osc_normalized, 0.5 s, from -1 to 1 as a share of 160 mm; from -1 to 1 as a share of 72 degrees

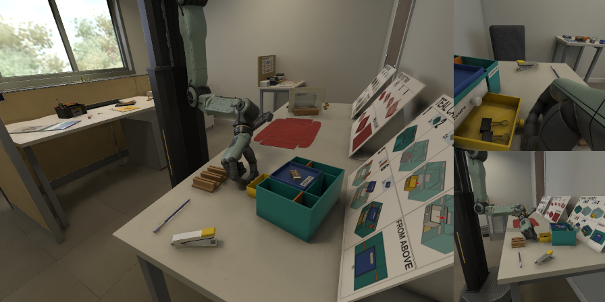R 491 -195 786, 50 -7 -87, -14 -99 0, 0, tips 22 48 129, 25 61 130, 8 54 76, -14 52 68. Base. Camera 832 -624 1154, -64 64 -41, 73 68 -7

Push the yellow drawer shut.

[0.295, 0.028, 0.010, 0.000, 0.000, 0.000, 1.00, 0.000, 0.000, 0.000, 0.000, 0.000, 0.000, 0.000, 0.000, 0.000, 0.000, 0.000, 0.000, 0.000, 0.000, 0.000]
